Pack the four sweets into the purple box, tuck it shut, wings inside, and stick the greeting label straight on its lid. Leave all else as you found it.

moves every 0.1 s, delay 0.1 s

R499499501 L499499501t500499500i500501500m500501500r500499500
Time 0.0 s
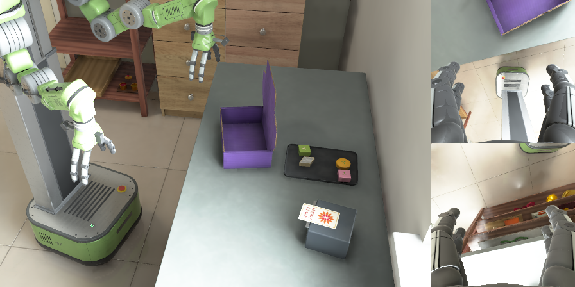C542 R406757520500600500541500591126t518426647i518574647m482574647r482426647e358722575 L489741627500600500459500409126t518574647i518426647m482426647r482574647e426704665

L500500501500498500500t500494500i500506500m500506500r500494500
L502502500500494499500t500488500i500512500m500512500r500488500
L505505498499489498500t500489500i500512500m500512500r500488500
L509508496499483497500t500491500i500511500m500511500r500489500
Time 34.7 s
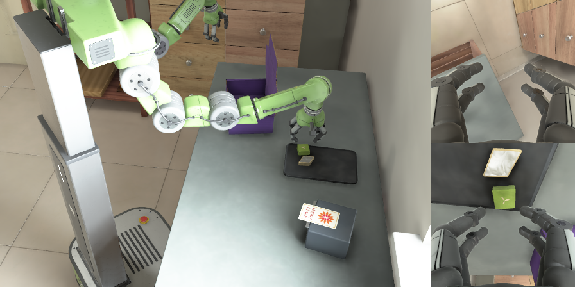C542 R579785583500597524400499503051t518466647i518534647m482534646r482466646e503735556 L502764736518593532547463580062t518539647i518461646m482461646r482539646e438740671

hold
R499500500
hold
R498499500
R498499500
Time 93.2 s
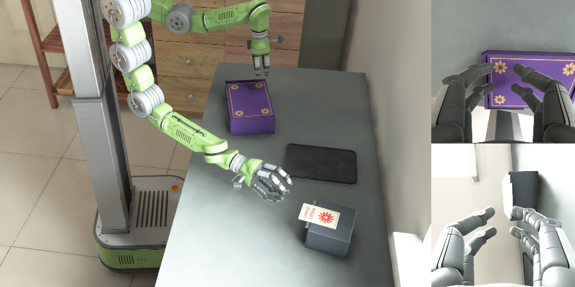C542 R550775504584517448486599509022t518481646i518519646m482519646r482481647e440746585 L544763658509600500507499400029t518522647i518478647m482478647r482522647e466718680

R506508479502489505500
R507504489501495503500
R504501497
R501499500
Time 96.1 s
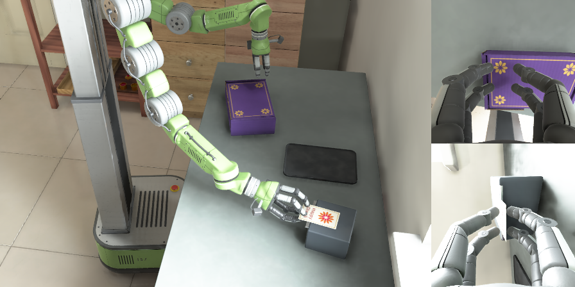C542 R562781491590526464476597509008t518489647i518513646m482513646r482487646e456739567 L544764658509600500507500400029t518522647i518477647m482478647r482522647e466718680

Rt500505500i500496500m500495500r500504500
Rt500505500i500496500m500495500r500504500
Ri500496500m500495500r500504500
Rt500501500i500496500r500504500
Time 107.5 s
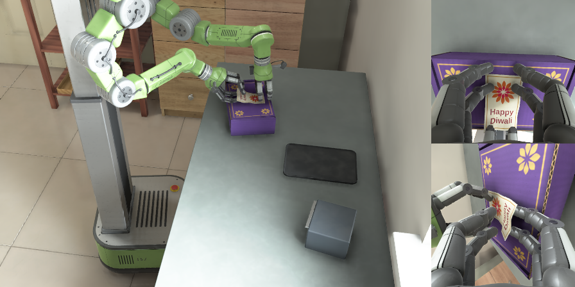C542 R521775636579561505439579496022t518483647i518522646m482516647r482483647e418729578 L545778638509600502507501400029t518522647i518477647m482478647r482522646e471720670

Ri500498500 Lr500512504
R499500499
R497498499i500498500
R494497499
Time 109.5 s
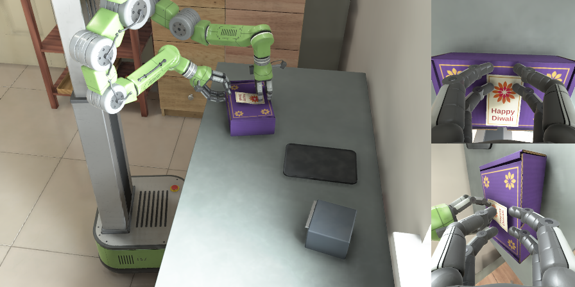C542 R507768627579561500439579500017t518483647i518516647m482516647r482483647e413726566 L545778638509600502507501400029t518522647i518477647m482476648r482524648e471720671

R497484480499508500500 L486494506501500501500m500501499r500508502e490501504
R495482478500509500500 L479497510502502504500m500503499r500497498
R495484480500509500500 L477502511502503506500m500503499r500491496
R497489486499507499500 L485508508502502505500m500502499r500490496
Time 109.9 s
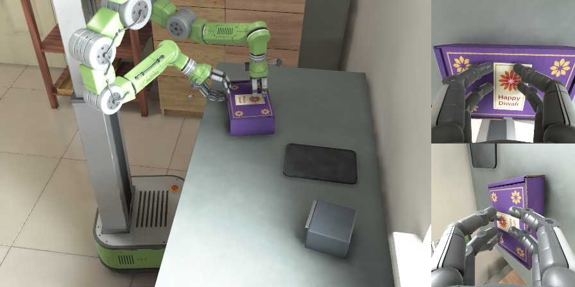C542 R507761618578562491439579507017t518483647i518516647m482516647r482483647e410725564 L539777641505600503505503400029t518522647i518477647m482476647r482531650e467720672

R498493492499504499500 L496510503
R500497497500502500500 L501511500
L500512501
hold
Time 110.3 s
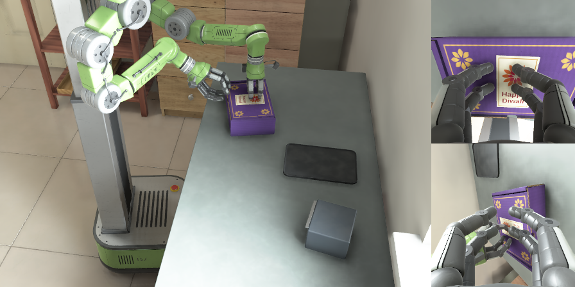C542 R506759615578561487439579511017t518483647i518516647m482516647r482483647e409724564 L536779641503600503504503400026t518519645i518477647m482478647r482521645e466721673

L499511503t500504502
Lr500502502
Re500521500 Lt500505502r500503502
Re500521500 Lt501506503
Lt501507503r500504503
R502501500
R504501501 Lt501508503
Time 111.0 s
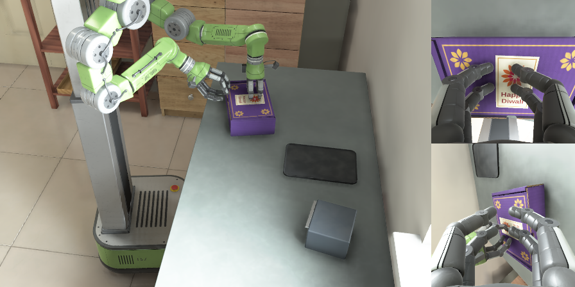C542 R506759615578561487440579511017t518483647i518516647m482516647r482483647e409724564 L536779641503600503504503400026t518520646i518477647m482478647r482521645e466721673

R503501501 Lr500504503
Lt500508503r500505503
Lt500508502
Lr500506502
Rt500497500i500503500m500503500r500497500 L499510503
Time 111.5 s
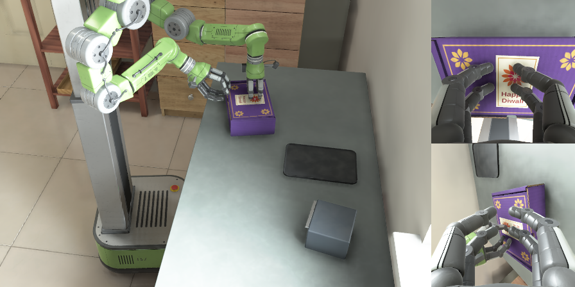C542 R506759615578561487440579510017t518483647i518516647m482516647r482483647e409724564 L536779641503600503504502400029t519522647i518477647m482478647r482521647e466721673

Rt500492500i500509500m500509500r500492500 L499502503r500506502
Rt500487500i500514500m500514500r500486500 L497495502r500506502
Rt500484500i500517500m500517500r500483500 L493492500
Rt500482500i500518500m500518500r500482500 L487491499t500498500r500499500
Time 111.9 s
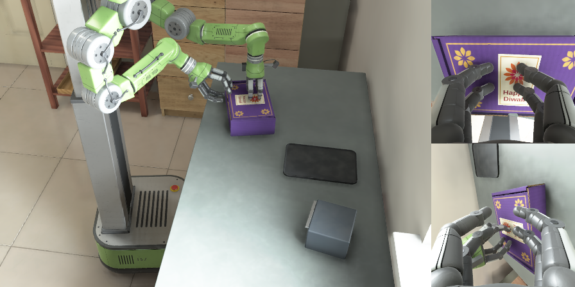C542 R507759615578562487439579510037t518473647i518526647m482526647r482474647e409724564 L536778642502600504504504400035t519528648i518477647m482478647r482526648e466721673

Rt500487500i500514500m500514500r500486500 L478497500t500495499r500496499
L474503500t500495498r500496498
L483507500t500496499
R500500501 L495510501
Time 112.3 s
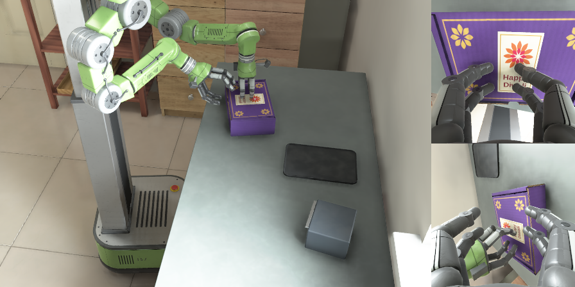C542 R506759615578561487439579511067t518458647i518542647m482542647r482458647e409724564 L527777642502600505504504400030t519524647i518477647m482478647r482523647e459722675

Rt500499500 L500512500
L500511500
L499511502
Lt500504501
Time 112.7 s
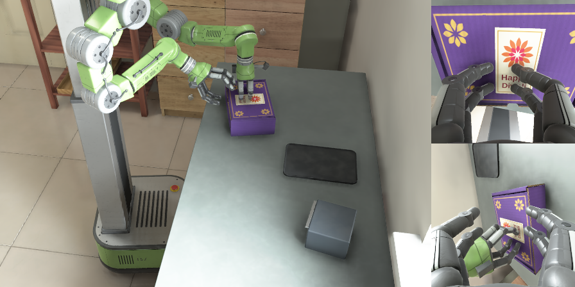C542 R506759615578561487440579511069t518457647i518542647m482542647r482458647e409724564 L527779641503600503504503400026t518519645i518477647m482478647r482521645e458723675

Lr500503502
Lt500505502
L499508503t500506502
L499501503t500506503r500504503
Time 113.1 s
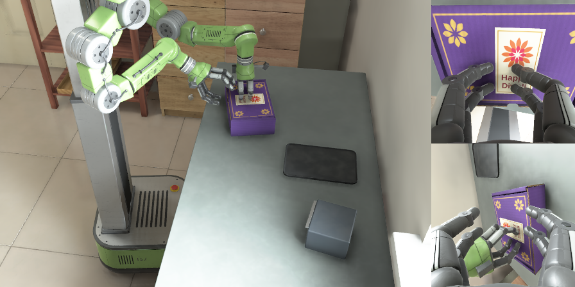C542 R506759615578561487440579511069t518457647i518542647m482542647r482458647e409724564 L527779641503600503504503400026t518520645i518477647m482478646r482521645e458723675

L499493502t500506503
L500490498t500505502r500503502
L500491493500500500500t500500499r500499500
L499497488497500500500t500497499r500498499
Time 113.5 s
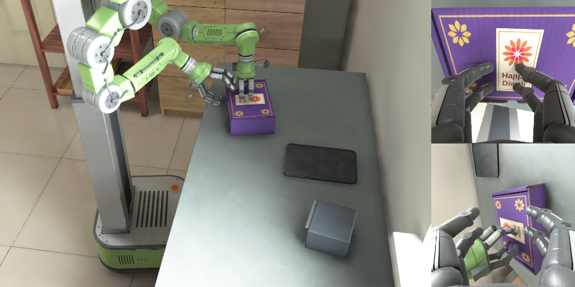C542 R507759615578562487439579510069t518457647i518542647m482542647r482458647e409724564 L527777641502600504504504400033t518526648i518477647m482478646r482525648e459722675

L499503487496500500500t500497499
L500506492497500499500r500499499
L499509498
L499513501
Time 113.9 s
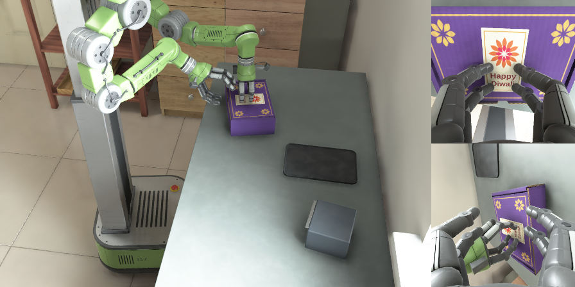C542 R507759615578562487439579511069t518457647i518542647m482542647r482458647e409724564 L528778636502600500504500400030t518523647i518477647m482478646r482523647e460723674

L499513501
L498513502
hold
Lm500500501
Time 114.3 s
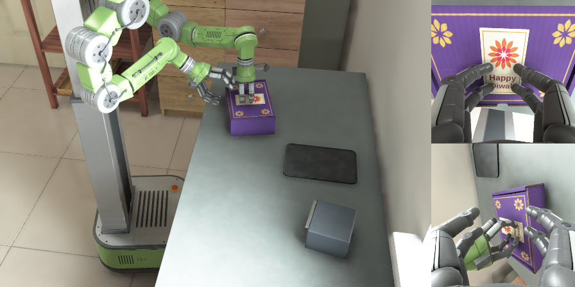C542 R506759615578561487440579510069t518457647i518542647m482542647r482458647e409724564 L528779636504600500504499400030t518523647i518477646m482478646r482522646e459724674

hold
L498512502t500504500i500497501m500496501r500505501
L498508502t500511500i500490501m500488501r500512501
L498501502t500519500i500481501m500480501r500520501
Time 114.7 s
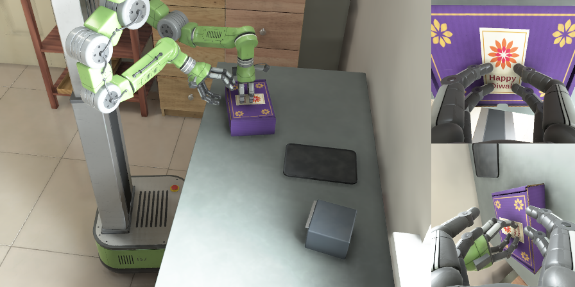C542 R506759615578561487440579510069t518457647i518542647m482542647r482458647e409724564 L528779636504600500504500400030t518523646i518477646m482478646r482522646e459724674

L498491503t500525499i500473500m500472500r500528500
L499479504t500515499i500474499m500475499r500525498
L499471510t500504500i500491499m500493499r500508499
L498469517t500497501i500502500m500503500r500497500
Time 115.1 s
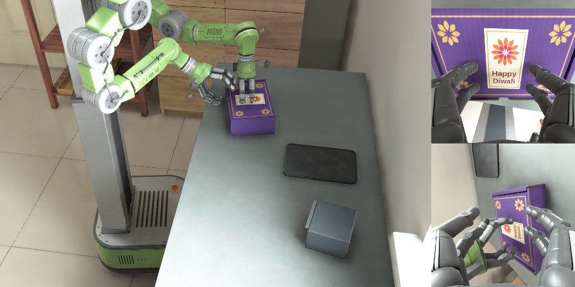C542 R507759615578562487439579511069t518457647i518542647m482542647r482458647e409724564 L528772638503600500504500400081t518547646i518450646m482450646r482550646e459721675

L496469524t500496501i500507501m500507501r500493501
L497469530
L498471531m500503500
L498474529i500501500
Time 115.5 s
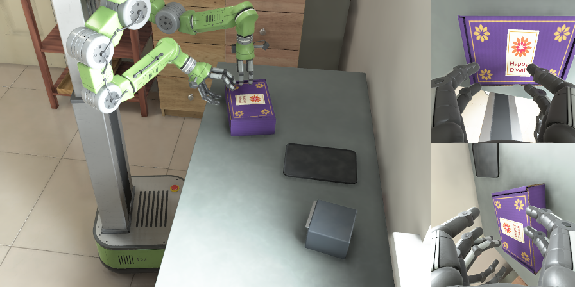C542 R507759615578562487439579511069t518457647i518542647m482542647r482458647e409724564 L527760648503600499504499400071t518543647i518456647m482456647r482544646e457717678

L498480522m500501500r500499500
L498487514
L498494507
hold
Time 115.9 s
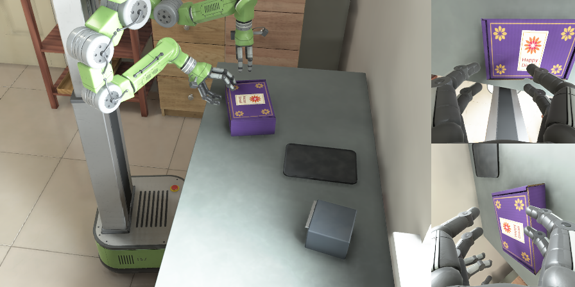C542 R507759615578562487439579510069t518457647i518542647m482542647r482458647e409724564 L526753656503600500504499400070t518543647i518457647m482457647r482543647e455712681

hold
hold
hold
hold
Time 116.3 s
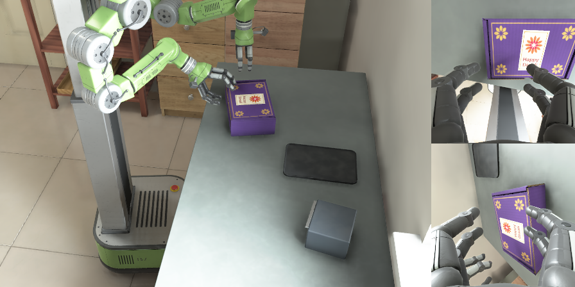C542 R507759615578562487439579511069t518457647i518542647m482542647r482458647e409724564 L526753656502600500504500400070t518543647i518457647m482457647r482543647e455712682

L499500500
hold
hold
L499499500
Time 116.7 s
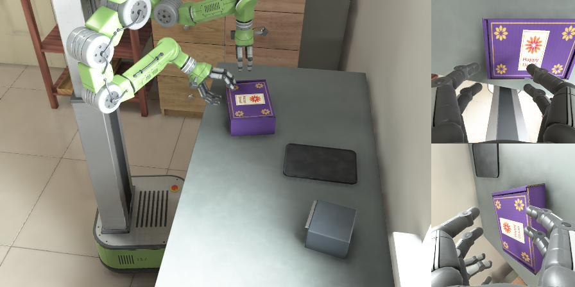C542 R507759615578562487439579510069t518457647i518542647m482542647r482458647e409724564 L526753656502600500504500400070t518543647i518457647m482457647r482543647e455712682

hold
hold
hold
hold
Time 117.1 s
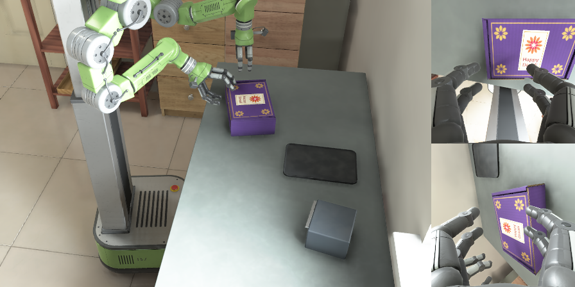C542 R507759615578562487439579511069t518457647i518542647m482542647r482458647e409724564 L526753656502600500504500400070t518543647i518457647m482457647r482543647e455712682

done
